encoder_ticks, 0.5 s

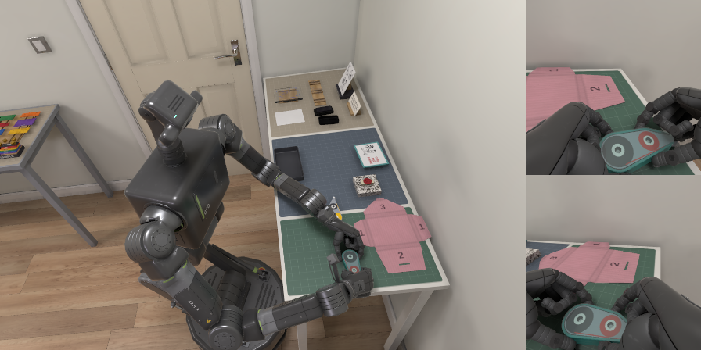R joints 35 16 -30 83 61 -61 18, 528 -10 24, -23 62 -75, 94 34 0, 19, tips 14 23 124, 15 74 125, 5 40 64, -9 33 66, -21 38 54. L joints 20 20 -34 107 12 -57 76, 511 42 16, 23 -66 -72, -94 -33 0, 31, tips 14 -15 124, 14 -76 125, 6 -44 63, -10 -42 57, -22 -42 51. Torso joints 311. Base. Camera 500 -544 1056, -27 62 -73, 95 29 -11
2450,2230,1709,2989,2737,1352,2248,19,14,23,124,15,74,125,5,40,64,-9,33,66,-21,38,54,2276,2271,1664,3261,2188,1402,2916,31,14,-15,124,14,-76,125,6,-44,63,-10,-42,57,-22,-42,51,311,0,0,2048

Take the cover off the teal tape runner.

2454,2231,1727,2989,2774,1342,2248,4,19,63,107,21,32,107,5,40,63,-10,32,71,-21,38,54,2275,2271,1664,3260,2186,1400,2917,16,19,-59,110,21,-35,109,6,-44,63,-10,-43,56,-21,-41,52,311,0,0,2048
